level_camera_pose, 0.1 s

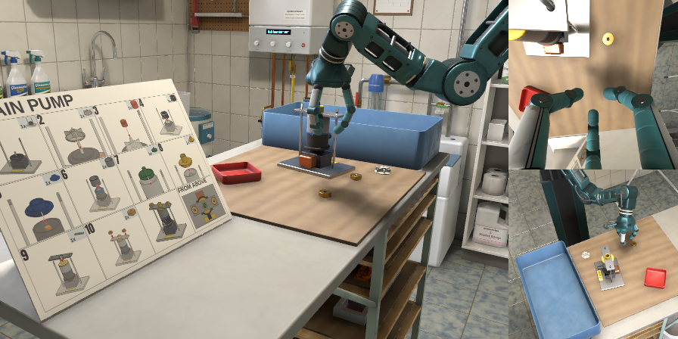R 166 221 1084, 0 100 0, 34 0 -94, 36, tips 0 -26 152, 23 13 153, -23 13 153. Base. Camera 371, 1 29 96, 100 -2 0
R541555521500600500534500406036t500500500i500500500m500500500 B500500500

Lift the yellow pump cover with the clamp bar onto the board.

R542549533500600500533500406036
